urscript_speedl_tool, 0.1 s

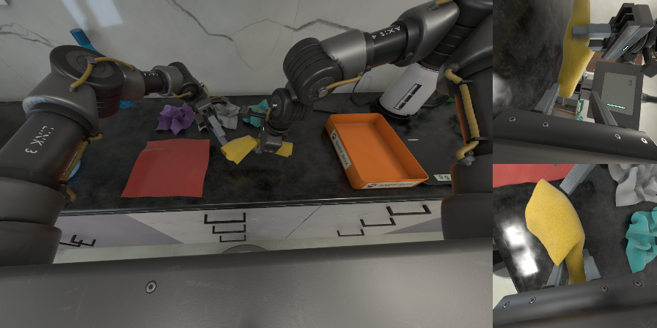R 44 422 358, -25 94 24, 4 -24 97, 27. L -78 399 372, 53 27 -80, 1 -95 -31, 57. Base. Head -3 56. Camera 518, 0 83 56, 100 0 0

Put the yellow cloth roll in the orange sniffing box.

speedl(in_tool([-0.037, 0.012, -0.026, 0.04, 0.02, -0.14]), a=5) # right
rq_move(203) # right
speedl(in_tool([-0.016, 0.040, -0.019, 0.38, -0.08, 0.26]), a=5) # left
rq_move(123) # left
set_base([0.000, 0.000, 0.00])
set_head([0.00, 0.00])
